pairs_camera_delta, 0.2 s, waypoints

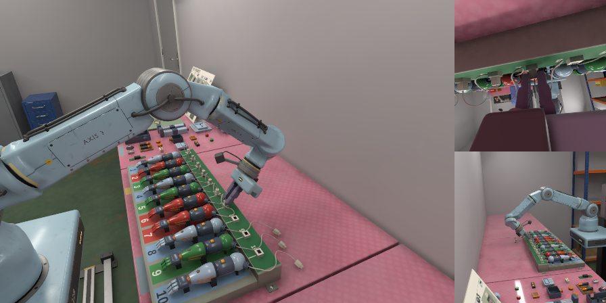R 1 132 755, -58 81 8, 42 38 -82, 11. Base. Camera 492, -3 -90 -44

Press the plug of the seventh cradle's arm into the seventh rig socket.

position x=+1 y=-2 z=+0 rotation rx=+0.1 ry=+0.0 rz=+0.0 grip=-11 | base forward=+0 left=+0 turn_left=+0.0
